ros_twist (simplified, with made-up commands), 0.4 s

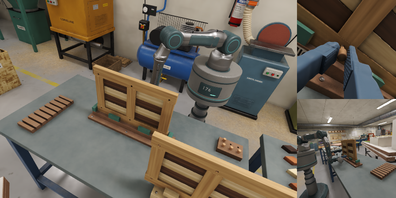R 592 -373 848, 100 -7 2, -7 -93 37, 14. Base. Camera 1249 -82 1535, -74 -24 -63, -39 92 10

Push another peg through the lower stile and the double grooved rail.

twist: {linear: {x: 0.024, y: -0.002, z: 0.002}, angular: {x: 0.00, y: 0.00, z: 0.00}}
gripper: {position: 0.000}
cmd_vel: {linear: {x: 0.000, y: 0.000}, angular: {z: 0.000}}
